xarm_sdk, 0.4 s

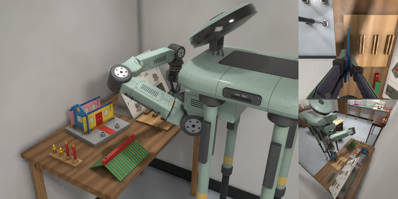R 463 -246 157, 0 0 -100, 100 5 0, 3. Base. Camera -272 1043 893, 51 -73 -45, -82 -57 -1
arm.set_servo_cartesian([463.5, -246.1, 157.5, 180.0, 0.0, 92.8])
arm.set_gripper_position(21)
base.move(0.0, 0.0, 0.0)

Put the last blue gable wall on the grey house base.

arm.set_servo_cartesian([499.8, -223.5, 198.7, 179.9, 0.1, 82.1])
arm.set_gripper_position(0)
base.move(-0.1, 0.0, 0.0)
